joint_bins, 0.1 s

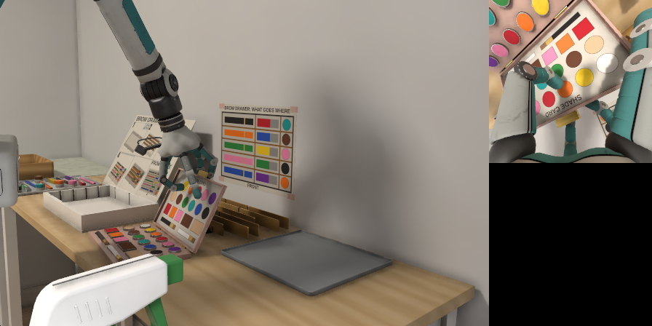R joints -27 25 119 -24 19 45, 548 215 128, 34 2 -94, 94 6 34, 46, tips 0 -31 133, 112 -37 129, 18 25 133, -18 25 133, -112 -37 129. Torso joints 680. Base. Camera 178 -809 347, 44 88 -15, 90 -44 2

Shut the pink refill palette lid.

126 121 134 134 131 124 74 128 128 128 128 128 128 128 128 128 128 128 128 128 128 128 128 128 128 128
